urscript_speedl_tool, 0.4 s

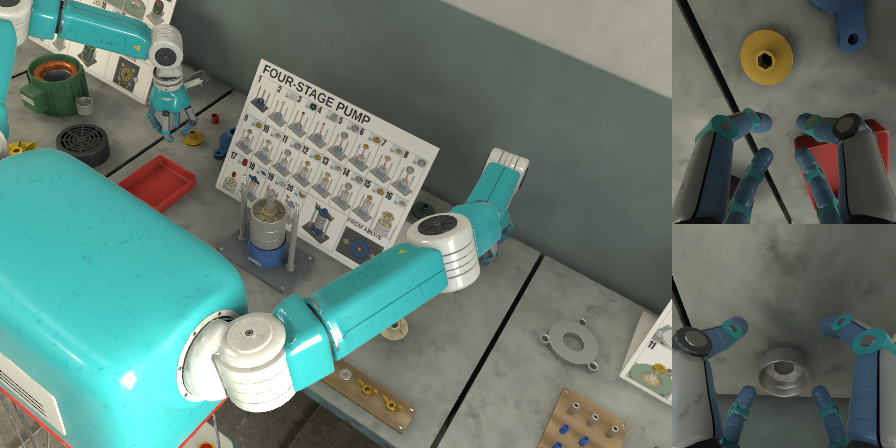R 415 933 836, 8 99 7, -21 -5 98, 81, tips 0 -47 123, 47 0 123, 0 47 123, -47 0 123. L -249 933 1092, 0 100 0, 100 0 -9, 33, tips 0 23 123, 23 0 123, 0 -23 123, -23 0 123. Base. Camera 1004, 9 74 67, 99 -13 0

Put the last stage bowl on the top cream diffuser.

speedl(in_tool([-0.001, 0.001, 0.001, 0.00, 0.00, 0.00]), a=5) # right
rq_move(91) # right
set_thumb([0.000, 0.000, 0.000]) # right
set_index([0.000, 0.000, 0.000]) # right
set_middle([0.000, 0.000, 0.000]) # right
set_ring([0.000, 0.000, 0.000]) # right
speedl(in_tool([0.001, 0.000, 0.000, 0.00, 0.00, 0.00]), a=5) # left
rq_move(188) # left
set_thumb([0.000, 0.000, 0.000]) # left
set_index([0.000, 0.000, 0.000]) # left
set_middle([0.000, 0.000, 0.000]) # left
set_ring([0.000, 0.000, 0.000]) # left
set_base([0.151, 0.000, 0.006])
